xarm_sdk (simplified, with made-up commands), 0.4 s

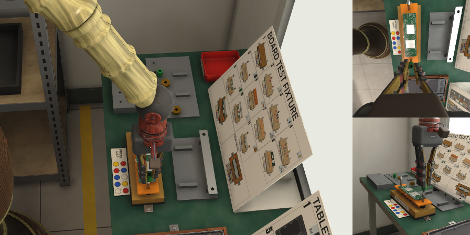R 431 -356 133, -1 0 -100, 86 -51 -1, 15. Camera -51 -949 1386, 41 44 -80, 79 -61 7
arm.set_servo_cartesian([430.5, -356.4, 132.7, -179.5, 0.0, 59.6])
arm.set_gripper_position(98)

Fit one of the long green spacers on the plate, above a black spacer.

arm.set_servo_cartesian([430.4, -356.2, 126.6, -179.6, 0.1, 59.6])
arm.set_gripper_position(0)
